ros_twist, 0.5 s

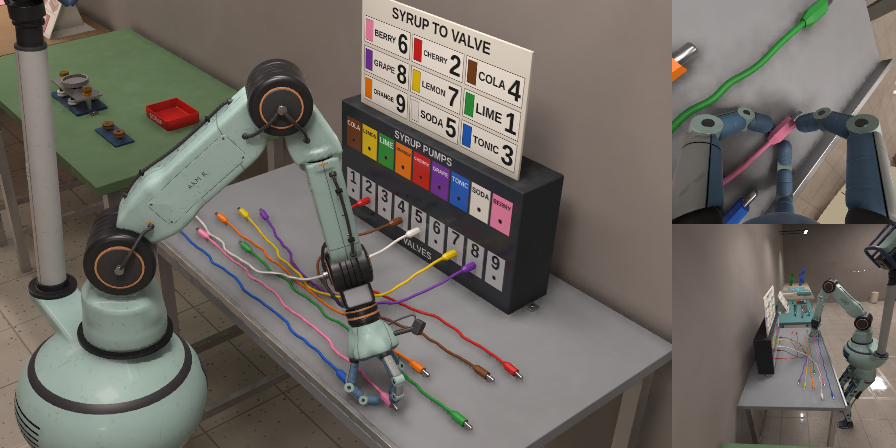R 310 -326 8, -5 -54 -84, -91 -31 26, 29, tips 0 -22 132, 20 11 133, -19 12 132. Base. Camera -477 -1204 1101, 52 68 -52, 79 -61 0

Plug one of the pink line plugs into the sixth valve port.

twist: {linear: {x: 0.001, y: 0.002, z: -0.005}, angular: {x: 0.00, y: 0.00, z: 0.00}}
gripper: {position: 0.017}
thumb: {thumb_x: 0.000, thumb_y: 0.006, thumb_z: 0.000}
index: {index_x: -0.004, index_y: -0.002, index_z: 0.000}
middle: {middle_x: 0.013, middle_y: -0.006, middle_z: 0.000}
cmd_vel: {linear: {x: 0.000, y: 0.000}, angular: {z: 0.000}}
